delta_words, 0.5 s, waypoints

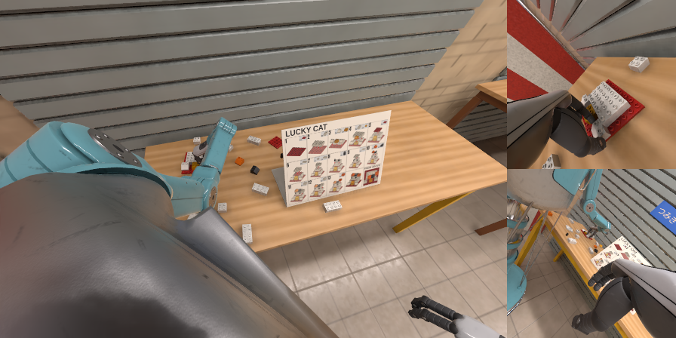R 371 509 -29, -10 98 14, -57 -17 81, 60, tips 15 10 125, 21 84 126, 4 85 125. L -207 628 524, 0 100 0, 100 0 6, 19, tips 15 -24 125, 15 -71 126, 6 -45 63. Base. Head 45 52. Camera 660, 0 79 61, 100 0 0

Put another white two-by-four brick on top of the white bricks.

R right 0t500500500i500500500m500500500 L up 24 tipaway 0 open 4t500504500i500498500m500501511 B500500500
